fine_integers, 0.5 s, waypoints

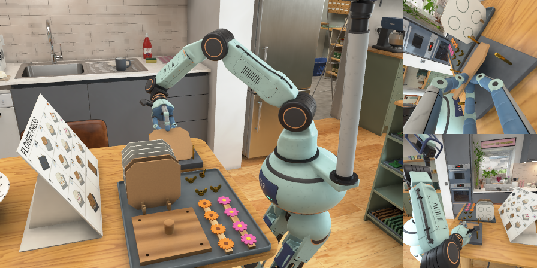R 425 -160 1038, 1 91 -40, 2 -41 -91, 1, tips 0 -11 146, 6 4 147, -6 4 146. Base. Camera 654 996 1545, -28 -87 -40, -96 29 2
42468,-16012,103773,-19878,-112,-244,120,0,-1137,14649,575,415,14655,-613,403,14599,0,0,0

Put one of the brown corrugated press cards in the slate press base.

42487,-16809,99431,-19910,-110,-250,5,0,-412,14330,-280,-109,14163,179,-112,14160,-21,-6,2
